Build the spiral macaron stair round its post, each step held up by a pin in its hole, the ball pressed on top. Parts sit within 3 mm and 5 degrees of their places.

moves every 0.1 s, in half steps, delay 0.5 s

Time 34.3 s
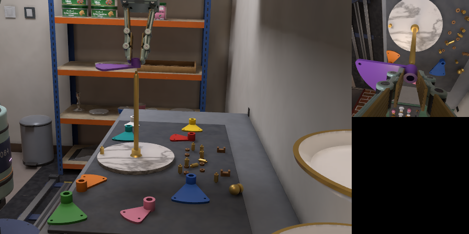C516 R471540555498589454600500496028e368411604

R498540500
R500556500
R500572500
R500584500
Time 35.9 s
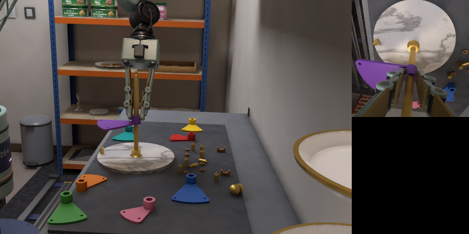C516 R471589555497588452600501496028e396425602

R500510500
R500506500
hold
hold
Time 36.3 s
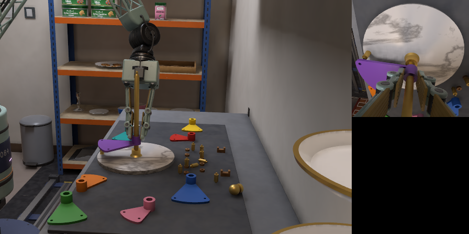C516 R472605555498588452600501496028e407433601

R500502500502498500522
hold
R500502500500500500500
hold
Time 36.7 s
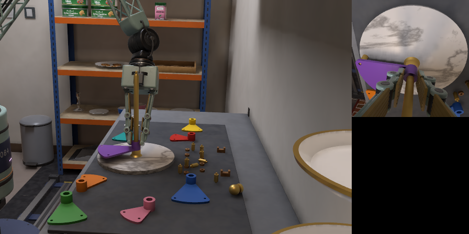C516 R471608555498588453600500496028e409435601

hold
hold
hold
hold
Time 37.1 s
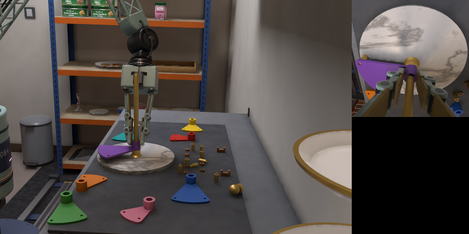C516 R471609555499588453600500497033e409435601

R500492522
R502484544
R502478558
R504482556
R516484550506496502500
R536486538510492504495
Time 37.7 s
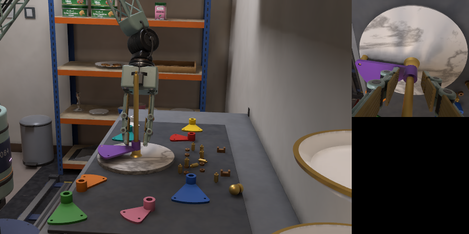C516 R471609555498588453600500497050e409435601

R568494504518486508500
R590506471524480510490
R592512441528478508500
R580510429528476506486
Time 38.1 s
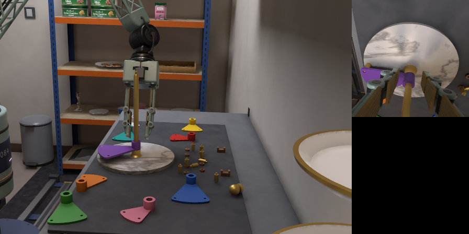C516 R472605566499588452600500497050e407433607

R563510418526474504500
R553512408526472502500
R545512398526472500484
R543510392526472498500
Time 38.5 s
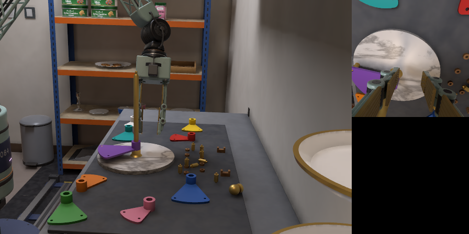C516 R484604568498592461600505506050e410435605

R539510398524474498500
R533508414520478496500
R524508440512486496500
R514506462506492496500
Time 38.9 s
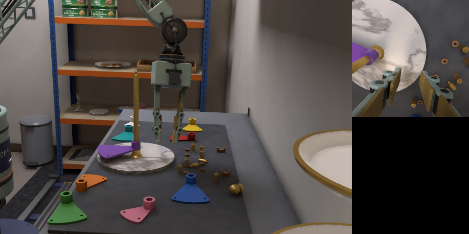C516 R498606552497598479596508525036e416442587

R508502480502496496497
R502500492500498498500
R500500498
hold
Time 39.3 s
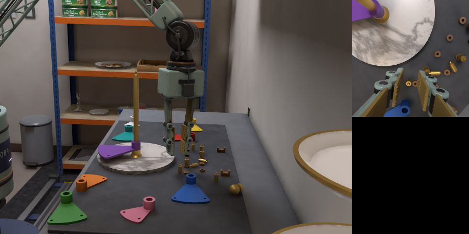C516 R506607533498600497590503543032e420451568

hold
hold
hold
R500516500
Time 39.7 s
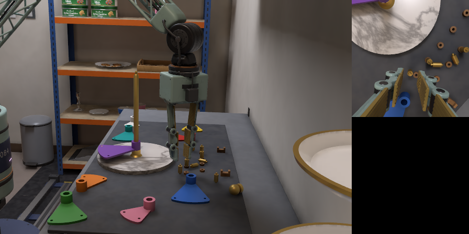C516 R508608527500600501588500547032e420454563

R500532500
R500540500
R500534500
R500528500
R500528500
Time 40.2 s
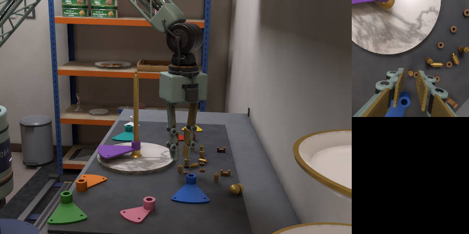C516 R508608527500600500588500547029e420453564

R500516500
R500506500
hold
R500500500500500500471
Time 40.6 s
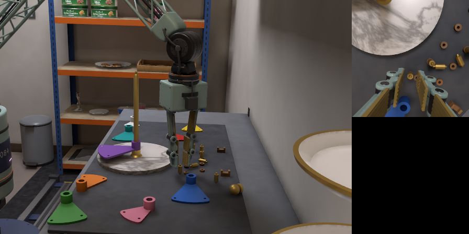C516 R508615527500600500588500547029e423457562

hold
hold
hold
hold
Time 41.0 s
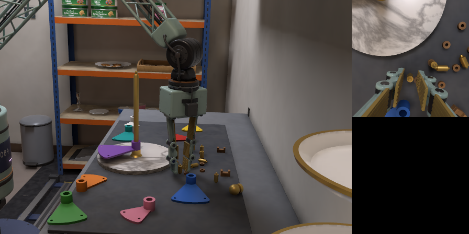C516 R508619527500600500588500547029e424459562

hold
hold
hold
R496478498
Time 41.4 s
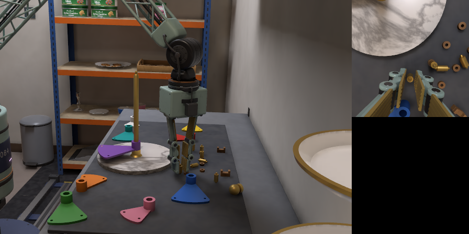C516 R508619527500600500588500547013e424459562

R488456494
R462448486
R436460476
R412468473
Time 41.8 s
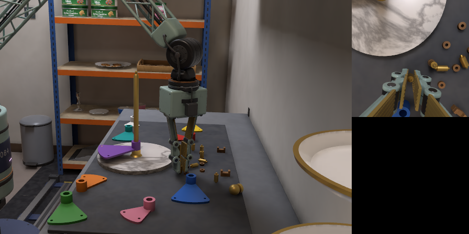C516 R508619527500600500588500547012e424459562

R402472477
R396476495
R394474515
R396474533
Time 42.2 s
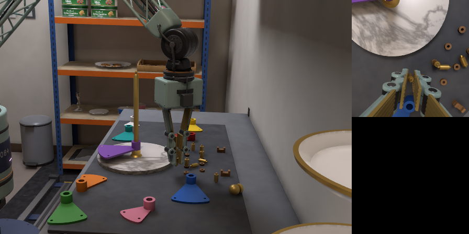C516 R503611525500600500588500547012e420453562

R400474543
R402476547
R404476547
R422486539
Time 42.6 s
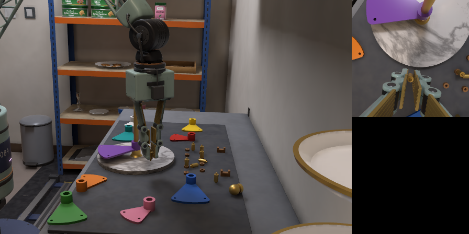C516 R483605522502600500588498547012e406442561

R444496528
R472510514
R490516506
R500514502
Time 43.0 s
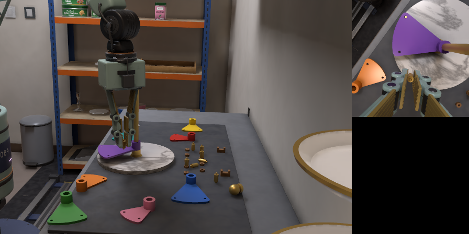C516 R462600531502600499588499547012e392429567

hold
hold
hold
R500516500
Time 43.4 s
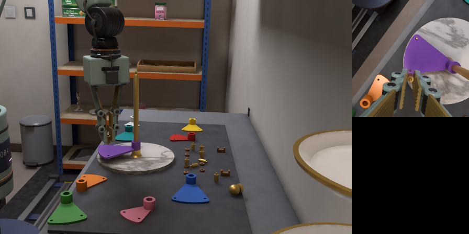C516 R451600536501600500588500547012e384424571

R500532500
R500536500
R500526500
R500518500
R500516500
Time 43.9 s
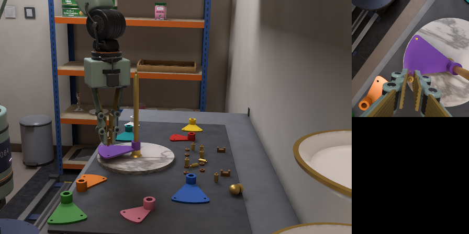C516 R452601536500600500588500547012e386425570

R500512500
R500510500
hold
hold
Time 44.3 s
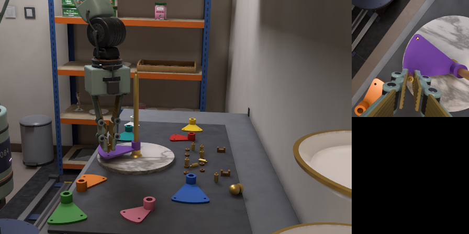C516 R451607536500600500588500547012e390428568

hold
R500502500500500500517
hold
hold
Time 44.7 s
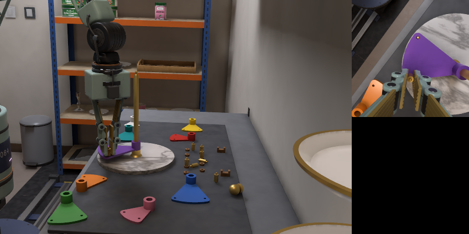C516 R452610536500600500588500547012e391429567

hold
hold
hold
hold
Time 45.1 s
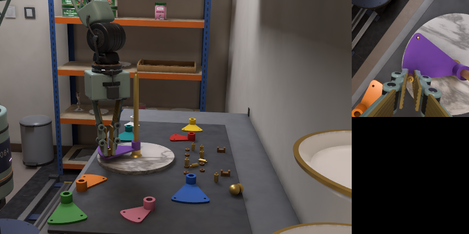C516 R452610536500600500588500547016e391429567

hold
R500478500
R502456500500498498500
R514446494500490496500
R530458486502480494504
R554480476504464490500
R570496468504452484507
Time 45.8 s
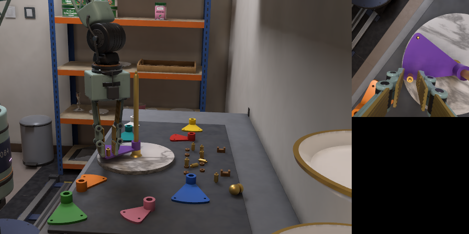C516 R451610536500600500588500547029e391429567

R580508461502446480500
R578508463502446480503
R578506463498446478500
R578508463496446476503
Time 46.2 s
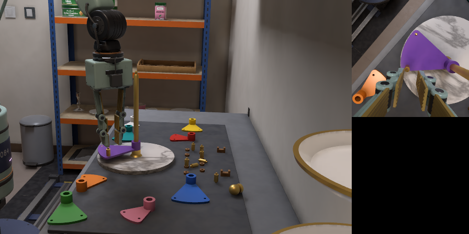C516 R456600534503600501583497556032e386425569

R578508465496448474500
R578508465494448474503
R578508463492448474500
R578506463490448474503
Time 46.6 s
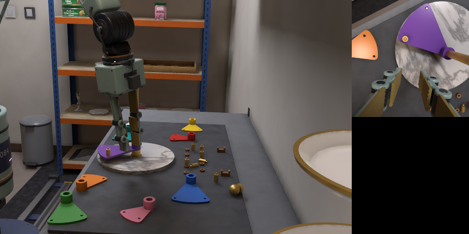C516 R472601527513599506555487582039e390430563

R582508463490450472500
R582508463488452470500
R574506465488458472500
R558506474490468476500
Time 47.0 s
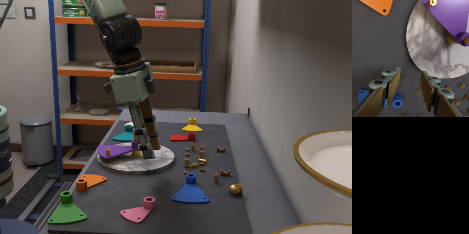C516 R487603519525596510518485597045e396436555

R540504482492480482500
R524502488494488488500
R514500494498494492500
hold
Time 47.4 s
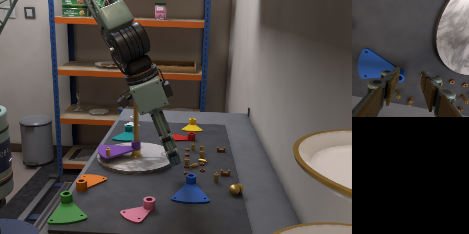C516 R504604512536592515480492598048e401444548

hold
hold
R500504500
R504522502
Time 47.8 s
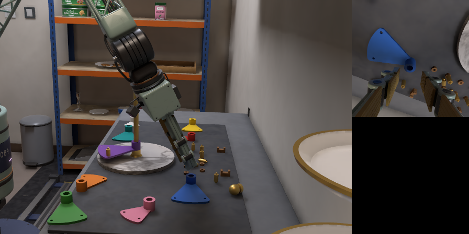C516 R511605508542589516465499594048e404449544

R508540504
R510548504
R510540504
R508534504
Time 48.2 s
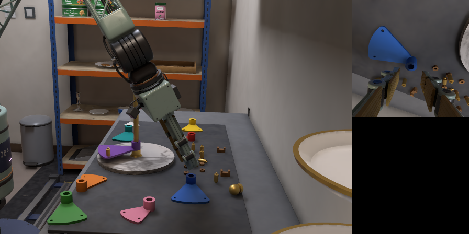C516 R512605508544588517465500594048e404449543

R508532504
R504518502
R502504500
hold
